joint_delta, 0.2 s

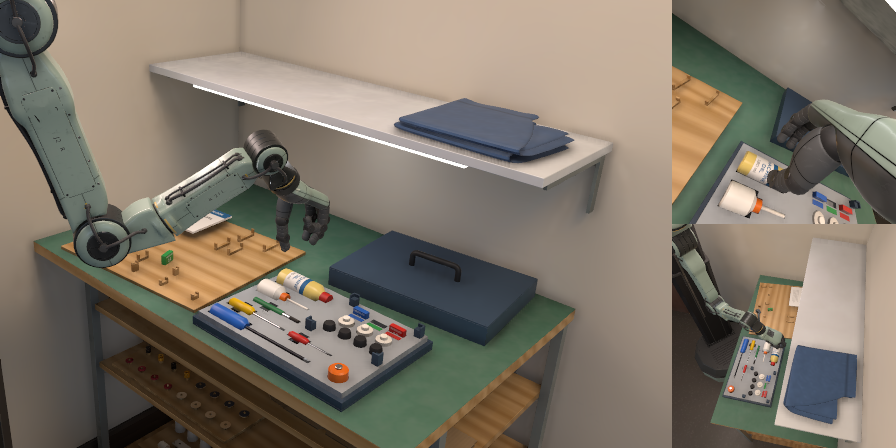R joints -14 9 113 17 -88 -20, 557 203 948, -2 3 -100, 77 64 0, 50, tips 20 21 149, 31 90 150, 8 91 150, -13 48 79. Torso joints 710. Base. Camera 467 -1253 1625, 11 91 -40, 99 -9 6

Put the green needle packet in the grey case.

R441439562429530620482t500510500i500490500m500490500r500501499 B500500500
